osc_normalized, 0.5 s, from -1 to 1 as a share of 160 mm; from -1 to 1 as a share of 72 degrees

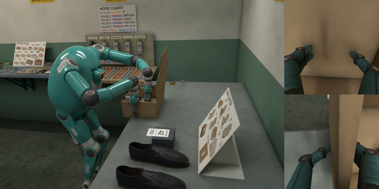R 467 -178 35, -1 9 -100, -1 100 9, 28, tips 0 -10 145, 12 35 146, -12 35 146. L 511 39 18, 0 -1 -100, -1 100 -1, 93, tips 0 55 145, 12 -55 147, -12 -55 147. Base. Camera 867 -1546 735, -23 90 -37, 97 22 -6

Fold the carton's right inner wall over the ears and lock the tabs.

[0.000, 0.000, 0.000, 0.000, 0.000, 0.000, 0.11, 0.000, -0.104, 0.008, 0.000, 0.038, 0.004, 0.000, 0.041, 0.007, 0.000, 0.000, 0.000, 0.000, 0.000, 0.000, -0.23, 0.000, 0.000, 0.000, 0.000, 0.000, 0.000, 0.000, 0.000, 0.000, 0.000, 0.000, 0.000]
